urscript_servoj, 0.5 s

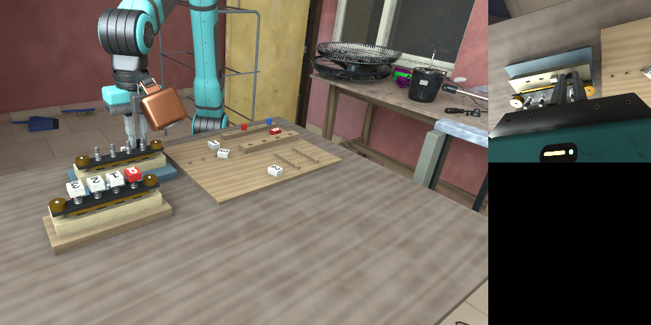R joints 59 7 100 0 72 -45, 396 -568 73, 0 0 -100, 25 97 0, 12. Camera 1017 -971 402, -55 69 -47, 77 64 5
servoj([1.0368, 0.1289, 1.7534, -0.0027, 1.2600, -0.7827])
rq_move(226)

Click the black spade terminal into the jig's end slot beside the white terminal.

servoj([1.0365, 0.1320, 1.7623, -0.0026, 1.2477, -0.7824])
rq_move(254)
